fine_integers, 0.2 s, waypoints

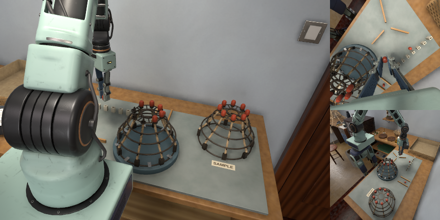R 495 158 194, 0 1 -100, 51 86 1, 17. Base. Camera -218 -219 686, 81 15 -57, 23 -97 8
49486,15814,19395,8284,30274,112,1668,0,0,0

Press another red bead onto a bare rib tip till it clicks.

47532,10672,22095,8293,30354,-3,0,-1,9,0
